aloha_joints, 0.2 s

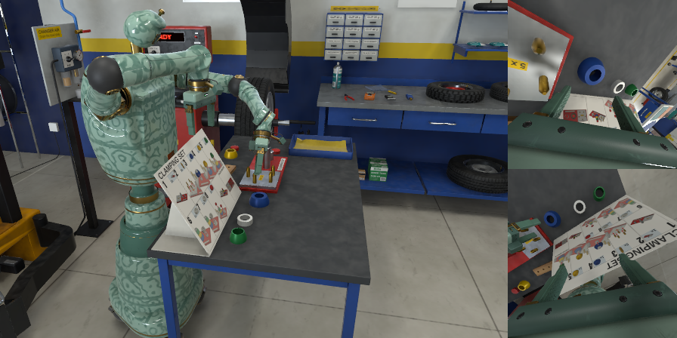R joints 136 51 -111 119 -97 108 -136, 380 -220 339, 0 0 -100, -26 -97 0, 95. L joints 88 15 -100 74 121 -59 82, 524 -37 112, 0 -51 -86, 27 -83 49, 77. Torso joints 369. Base. Camera 817 -1324 723, -21 88 -41, 97 23 -1
[1.530, 0.269, -1.749, 1.296, 2.117, -1.035, 1.438, 0.70, 2.368, 0.884, -1.931, 2.082, -1.699, 1.878, -2.366, 0.86, 0.369, 0.000, 0.000, 0.000]

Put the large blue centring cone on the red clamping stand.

[1.532, 0.258, -1.762, 1.282, 2.127, -1.005, 1.554, 0.73, 2.368, 0.884, -1.931, 2.082, -1.699, 1.878, -2.366, 0.86, 0.369, 0.000, 0.000, 0.000]
